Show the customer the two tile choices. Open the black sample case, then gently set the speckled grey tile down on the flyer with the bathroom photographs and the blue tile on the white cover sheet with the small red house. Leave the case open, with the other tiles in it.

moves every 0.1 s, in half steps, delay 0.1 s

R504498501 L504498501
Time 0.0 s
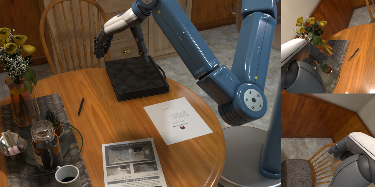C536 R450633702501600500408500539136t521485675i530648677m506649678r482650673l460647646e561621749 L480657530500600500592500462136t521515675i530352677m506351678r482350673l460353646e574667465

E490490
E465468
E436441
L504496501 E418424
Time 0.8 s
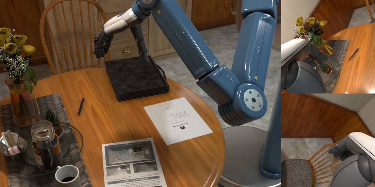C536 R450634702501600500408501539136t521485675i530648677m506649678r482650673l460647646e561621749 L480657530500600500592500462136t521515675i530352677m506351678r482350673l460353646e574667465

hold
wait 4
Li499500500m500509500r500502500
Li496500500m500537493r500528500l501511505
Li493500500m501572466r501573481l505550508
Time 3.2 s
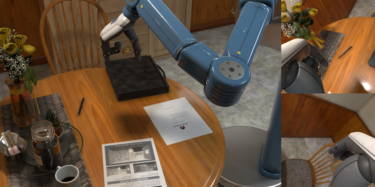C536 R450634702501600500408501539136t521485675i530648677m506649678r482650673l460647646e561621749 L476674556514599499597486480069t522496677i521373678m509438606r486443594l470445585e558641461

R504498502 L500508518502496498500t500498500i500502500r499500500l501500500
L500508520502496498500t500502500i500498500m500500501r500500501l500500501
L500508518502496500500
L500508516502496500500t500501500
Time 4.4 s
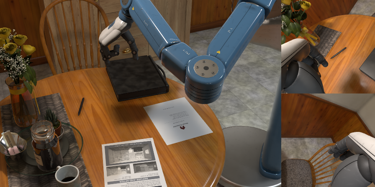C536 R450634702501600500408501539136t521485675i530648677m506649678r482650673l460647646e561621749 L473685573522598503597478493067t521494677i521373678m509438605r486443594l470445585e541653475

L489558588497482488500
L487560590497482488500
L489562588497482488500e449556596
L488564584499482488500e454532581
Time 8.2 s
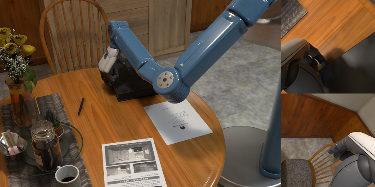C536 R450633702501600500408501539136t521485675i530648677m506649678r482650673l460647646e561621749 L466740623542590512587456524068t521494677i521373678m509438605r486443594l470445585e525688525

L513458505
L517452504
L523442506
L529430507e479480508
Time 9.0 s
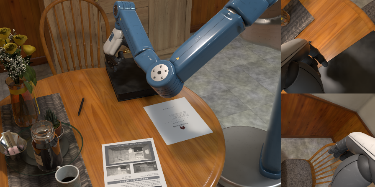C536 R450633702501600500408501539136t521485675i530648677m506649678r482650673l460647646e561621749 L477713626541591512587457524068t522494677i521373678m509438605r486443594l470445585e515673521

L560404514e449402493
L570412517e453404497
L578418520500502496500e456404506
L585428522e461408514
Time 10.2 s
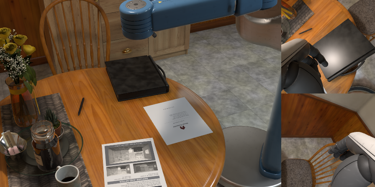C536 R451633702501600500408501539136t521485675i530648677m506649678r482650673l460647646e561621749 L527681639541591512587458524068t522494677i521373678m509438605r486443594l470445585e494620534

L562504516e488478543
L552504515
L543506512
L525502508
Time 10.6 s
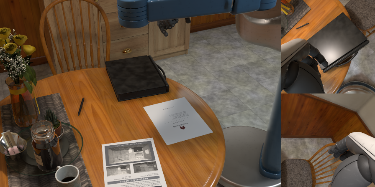C536 R450633702501600500408501539136t521485675i530648677m506649678r482650673l460647646e561621749 L540682642541590512587457523068t522494677i521373678m509438605r486443594l470445585e492618542

hold
hold
hold
L481506492
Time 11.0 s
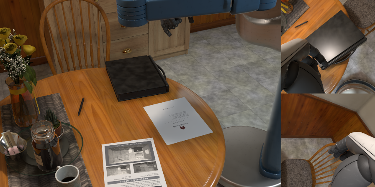C536 R451633702501600500408501539136t521485675i530648677m506649678r482650673l460647646e561622749 L541683643542590512587456523068t522494677i521373678m509438605r486443594l470445585e492618543

L456514482
L429524471
L412530465
L404532462
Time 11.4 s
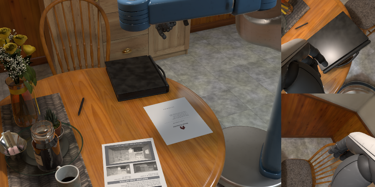C536 R451633702501600500408501539136t521485675i530648677m506649678r482650673l460647646e561622749 L527687638543590511587456523068t521494677i521373678m509438605r486443594l470445585e495621530

L401532460
L402532462e524502441
L402532462e523506449
L402532464e520506458
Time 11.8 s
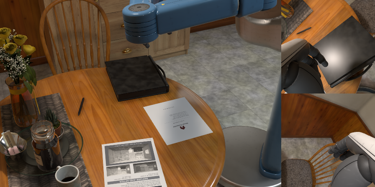C536 R450633702501600500408501539136t521485675i530648677m506649678r482650673l460647646e561621749 L506694629543589511586455523068t521494677i521373678m509438605r486443594l470445585e500622516

L404538464
L404540464
L406542463
L410548465
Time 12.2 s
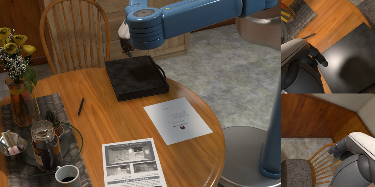C536 R450633702501600500408501539136t521485675i530648677m506649678r482650673l460647646e561621749 L485703621544589511586455523068t521494677i521373678m509438605r486443594l470445585e504625509

L414554469
L425568471e501522506
L437578476e499522508
L454570483e497524512
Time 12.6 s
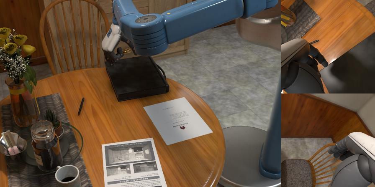C536 R450633702501600500408501539136t521485675i530648677m506649678r482650673l460647646e561621749 L469717615544589511586455523068t522494677i521373678m509438605r486443594l470445585e505629508

L471552487
L487526495
L498508500
hold
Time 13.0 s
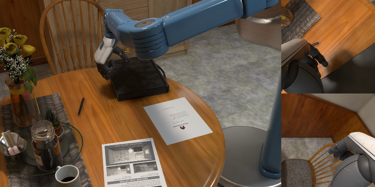C536 R450633702501600500408501539136t521485675i530648677m506649678r482650673l460647646e561621749 L464725613543590512587455523068t521494677i521373678m509438605r486443594l470445585e505631509

hold
hold
hold
L506522501
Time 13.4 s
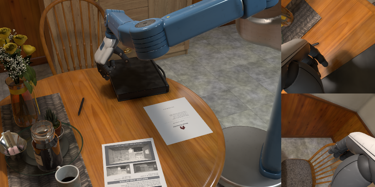C536 R450633702501600500408501539136t521485675i530648677m506649678r482650673l460647646e561621749 L464724613542590512587456523068t522494677i521373678m509438605r486443594l470445585e505631509

L510546501
L512556503
L508548503
L508542503
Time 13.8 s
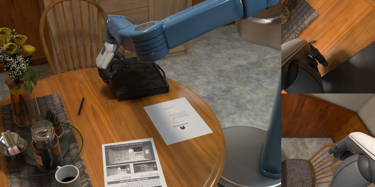C536 R450633702501600500408501539136t521485675i530648677m506649678r482650673l460647646e561621749 L465735614543590512587456523068t522494677i521373678m509438605r486443594l470445585e505636510

L510538501
L512530503
L514526503e495510515
L519518504
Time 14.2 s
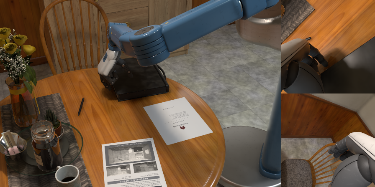C536 R450633702501600500408501539136t521485675i530648677m506649678r482650673l460647646e561621749 L467741614543590512587456523068t522494677i521373678m509438605r486443594l470445585e505639511

L521508506
L517494504
L510480503
L504470502
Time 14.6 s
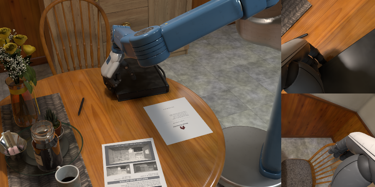C536 R450634702501600500408501539136t521485675i530648677m506649678r482650673l460647646e561621749 L470743615542590512587456523068t521494677i521373678m509438605r486443594l470445585e505639511

L504468502
L506466501
L510462503
L515456505
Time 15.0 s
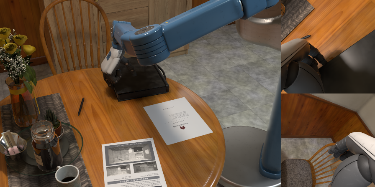C536 R450634702501600500408501539136t521485675i530648677m506649678r482650673l460647646e561621749 L471736615542590512587457523069t521494677i521371678m509438605r486443594l470445585e506637510

L521450506i500503500
L527438507i500505500e494476503
L535426510i500508501
L539408512
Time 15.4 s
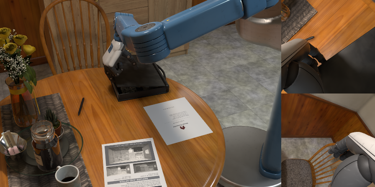C536 R450634702501600500408501539136t521485675i530648677m506649678r482650673l460647646e561621749 L475723616541590512587457523069t521495677i521371678m509438605r486443594l470445585e506632508

L544398514i500506501
L552396515i500507501e492462505
L562402518
L572408521i500504500
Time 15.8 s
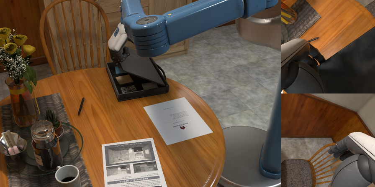C536 R451633702501600500408501539136t521485675i530648677m506649678r482650673l460647646e561621749 L485703619540591512588458523067t521494677i521375678m509438605r486443594l470445585e505624506

L579414522i500502500
L585424524
L593432525498502496500i500499500e481472534
L601442528
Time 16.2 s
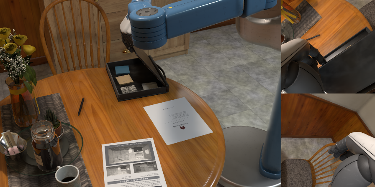C536 R450633702501600500408501539136t521485675i530648677m506649678r482650673l460647646e561621749 L499689622541591512587458523066t522494677i521376678m509438605r486443594l470445585e503619509

L604452530i500499500
L608464529i500499500
L608474529
L599486528
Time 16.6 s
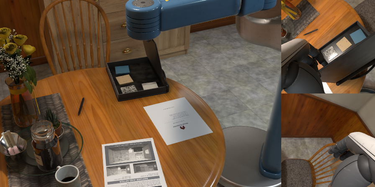C536 R450633702501600500408501539136t521485675i530648677m506649678r482650673l460647646e561621749 L523679629540591512588458524067t522494677i521374678m509438605r486443594l470445585e499616519

L589496525i501499500e476496561
L576502520
L566504517i500499500
L554504515
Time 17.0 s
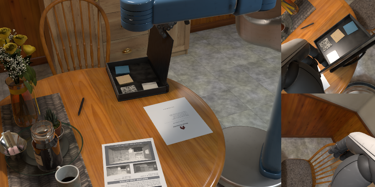C536 R450633702501600500408501539136t521485675i530648677m506649678r482650673l460647646e561622749 L539680633541590512587457523068t522494677i522373678m509438605r486443594l470445585e494615532

L545506511
L527504507
hold
L504498502
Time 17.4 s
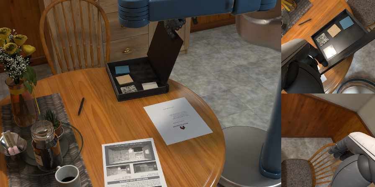C536 R451633702501600500408501539136t521485675i530648677m506649678r482650673l460647646e561622749 L545681635542590511587457523068t522494677i521373678m509438605r486443594l470445585e493616537

hold
L500498500t500499500
L481490496500500502500t500496500i500504500
L457480488498498504500t500492500i500508500
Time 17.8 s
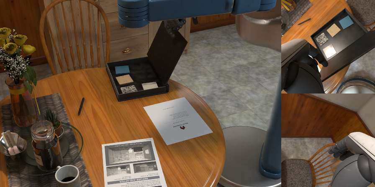C536 R451633702501600500408501539136t521485675i530648677m506649678r482650673l460647646e561622749 L544681635542590511587456523067t522494677i521373678m509438605r486443594l470445585e493616536

L430482481497498508500t500490500i500510500
L415496474497500510500t500489500i500511500
L415526472495500515500t500490500i500510500
Re497502494 L421554472496498517500t500498500i500503500l501500499e514520460
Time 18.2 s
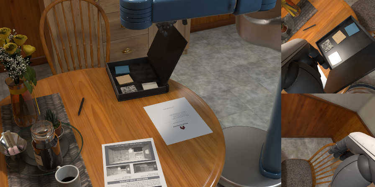C536 R451633702501600500408501539136t521485675i530648677m506649678r482650673l460647646e561622749 L528679630537592510589462524049t522482677i521385678m509438605r486443594l470445585e496615525

L427572475496496519500t500489499i501512499m500500496r500499497l501500497
L431576477496498521500t500501500i500501500m501500500r500499500l501500500
L435578476496498521500t500501500i500501500m500500501r500500501l500500501
L435576476496498521500t499502500i499496500
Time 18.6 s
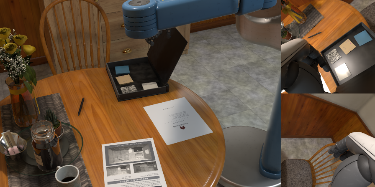C536 R450634702501600500408501539136t521485675i530648677m506649678r482650673l460647646e561622749 L512694625527596507593473526040t522476677i522393678m509438604r486443593l470444584e499621518

L433576475496496521500e509530485
L435578476496496521500e505526491
Re498494498 L435578476496498521500
L437576478496498519500
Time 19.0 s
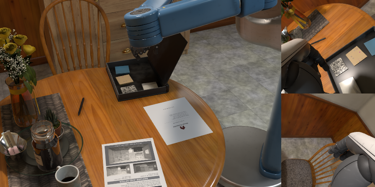C536 R450634702501600500408501539136t521485675i530648677m506649678r482650673l460647646e561622749 L495712619514599503595486528042t521477676i521390678m509438606r486443594l470445585e501627515

L444576480496498519500
L450578483498498518500
L465578488498498516500e501540512
L479576492499498512500e500536516
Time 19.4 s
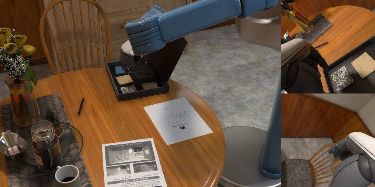C536 R450633702501600500408501539136t521485675i530648677m506649678r482650673l460647646e561621749 L483729614504600500595496530042t521477676i521390678m509438606r486443594l470445585e502634515

L494562497499500510500e498530518
L502544502501500508500
L506522501
L504506502
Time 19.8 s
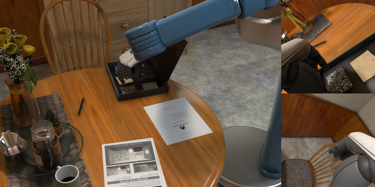C536 R450634702501600500408501539136t521485675i530648677m506649678r482650673l460647646e561621749 L481739614499600500595501530042t521477676i521390678m509438606r486443594l470445585e502639518

hold
hold
L508518501
L512536499498502500500
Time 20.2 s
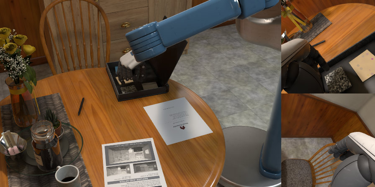C536 R451633702501600500408501539136t521485675i530648677m506649678r482650673l460647646e561621749 L481740614499600500595501530042t521477676i521390678m509438606r486443594l470445585e502640518

L510538499
L506526501
L504518502
L504512500e498504504
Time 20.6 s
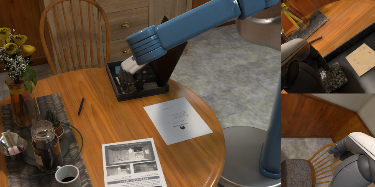C536 R450633702501600500408501539136t521485675i530648677m506649678r482650673l460647646e561621749 L483747614499600499596501529042t521477676i521390678m509438606r486443594l470445585e503643519

L502504500e496498504
hold
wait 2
L500494500
L496492498
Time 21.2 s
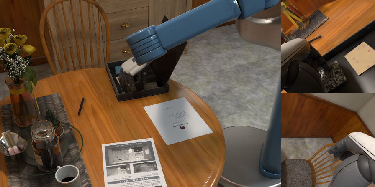C536 R450633702501600500408501539136t521485675i530648677m506649678r482650673l460647646e561621749 L482748614499600499596501529042t521477676i521390678m509438606r486443594l470445585e502643520

L485492495
L477496492
L483502494
L496508498
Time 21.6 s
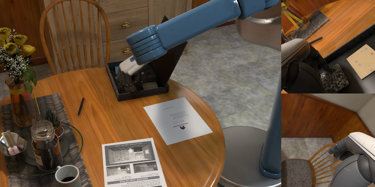C536 R450633702501600500408501539136t521485675i530648677m506649678r482650673l460647646e561621749 L479747612499600499596501530042t521477676i521390678m509438606r486443594l470445585e503642518

hold
hold
hold
Lt500495500i500503500
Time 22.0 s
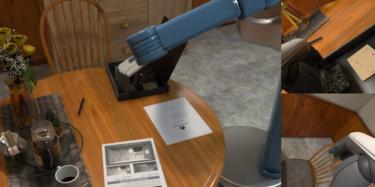C536 R450633702501600500408501539136t521485675i530648677m506649678r482650673l460647646e561621749 L478748612499600499596501529042t521477676i521390678m509438606r486443594l470445585e503643518

Lt500492500i500507500
Lt500489500i500510500
Lt501500500i500507500
Lt501495499i501506499m500500499r500500499l500500499
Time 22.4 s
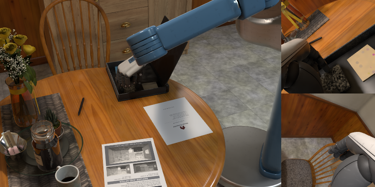C536 R450633702501600500408501539136t521485675i530648677m506649678r482650673l460647646e561621749 L478748612499600499596501529030t521469676i521397678m509438605r486443594l470445585e503643518

Lt501486497i502515497m500500496r500500496l501500496
Lt502474494i503523494m500500495
Lm500500495r500500496l501499496
Lm500500495r500500496l501499496
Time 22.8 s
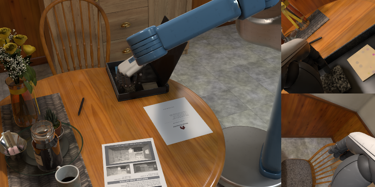C536 R450633702501600500408501539136t521485675i530648677m506649678r482650673l460647646e561621749 L479748612499600499596501529030t522469676i522398678m509438600r486443590l470444581e503643518

Lm500500496r500500496
Lm500500496r500499496l501499497
Lm500500496r500499496l500499497
Lm500500496r500499496l500499497
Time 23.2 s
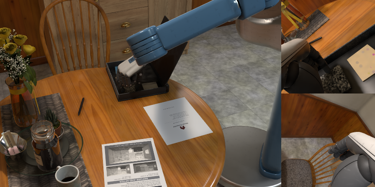C536 R450633702501600500408501539136t521485675i530648677m506649678r482650673l460647646e561621749 L479748612499600499596501529030t522469676i522398678m509438594r486442584l470442576e503643518

Lm500500496r499499496l500499497
L502496502m500499496l500499497
L502492502
L502486500m500498498r500498498l500499499
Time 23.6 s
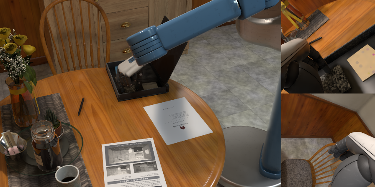C536 R450633702501600500408501539136t521485675i530648677m506649678r482650673l460647646e561621749 L479748612499600499596501529030t522469676i522398678m509437590r486442581l469441573e503643518

L502476500
L502464502e496480496
L502450502r499498499e495474494
L500436500e497468488
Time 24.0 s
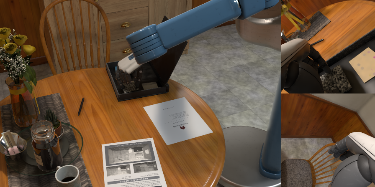C536 R450633702501600500408501539136t521485675i530648677m506649678r482650673l460647646e561621749 L478740612499600500596501529031t522469676i522398678m509436589r486439579l469441572e503639517

L503430488500500500500e504466476
L503430470e512464461
L506446441e526466439
L505468413e544472415
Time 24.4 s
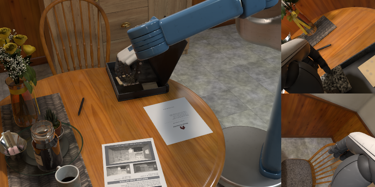C536 R450633702501600500408501539136t521485675i530648677m506649678r482650673l460647646e561621749 L479728603498600500596502529031t522469676i522398678m509436589r485439579l469441572e506632508

L505488395e558478402
L507496389e568480399
L507498389e574480402
L509498389e581478405
